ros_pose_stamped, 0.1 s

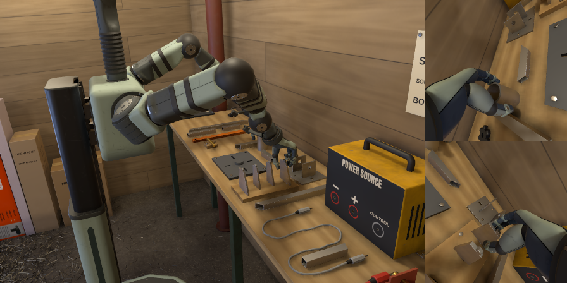R 524 -201 73, 1 0 -100, 99 11 1, 29, tips 13 19 104, 20 60 105, 5 60 105, -8 34 56. L 596 94 54, 0 0 -100, -78 62 0, 51, tips 13 -7 105, 20 -71 105, 5 -72 105, -8 -34 55. Base. Camera -7 -1084 572, 29 88 -37, 94 -33 -6
right_pose: {position: {x: 0.5243, y: -0.2009, z: 0.0726}, orientation: {x: 0.667, y: 0.745, z: 0.003, w: 0.002}}
right_gripper: {position: 0.0290}
right_thumb: {thumb_x: 0.0129, thumb_y: 0.0186, thumb_z: 0.1045}
right_index: {index_x: 0.0197, index_y: 0.0603, index_z: 0.1051}
right_middle: {middle_x: 0.0051, middle_y: 0.0601, middle_z: 0.1053}
right_ring: {ring_x: -0.0083, ring_y: 0.0335, ring_z: 0.0557}
left_pose: {position: {x: 0.5961, y: 0.0936, z: 0.0543}, orientation: {x: 0.435, y: -0.900, z: 0.001, w: 0.002}}
left_gripper: {position: 0.0513}
left_thumb: {thumb_x: 0.0130, thumb_y: -0.0074, thumb_z: 0.1048}
left_index: {index_x: 0.0205, index_y: -0.0712, index_z: 0.1055}
left_middle: {middle_x: 0.0051, middle_y: -0.0715, middle_z: 0.1052}
left_ring: {ring_x: -0.0084, ring_y: -0.0337, ring_z: 0.0551}
base: {forward: 0.0000, left: 0.0000, turn_left: 0.000}

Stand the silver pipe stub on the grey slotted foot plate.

right_pose: {position: {x: 0.5245, y: -0.2009, z: 0.0727}, orientation: {x: 0.667, y: 0.745, z: 0.003, w: 0.002}}
right_gripper: {position: 0.0293}
right_thumb: {thumb_x: 0.0128, thumb_y: 0.0184, thumb_z: 0.1046}
right_index: {index_x: 0.0197, index_y: 0.0608, index_z: 0.1053}
right_middle: {middle_x: 0.0051, middle_y: 0.0601, middle_z: 0.1054}
right_ring: {ring_x: -0.0083, ring_y: 0.0334, ring_z: 0.0557}
left_pose: {position: {x: 0.5962, y: 0.0930, z: 0.0545}, orientation: {x: 0.435, y: -0.900, z: 0.001, w: 0.002}}
left_gripper: {position: 0.0477}
left_thumb: {thumb_x: 0.0130, thumb_y: -0.0096, thumb_z: 0.1048}
left_index: {index_x: 0.0200, index_y: -0.0677, index_z: 0.1055}
left_middle: {middle_x: 0.0051, middle_y: -0.0682, middle_z: 0.1052}
left_ring: {ring_x: -0.0084, ring_y: -0.0337, ring_z: 0.0550}
base: {forward: -0.0001, left: -0.0002, turn_left: 0.000}
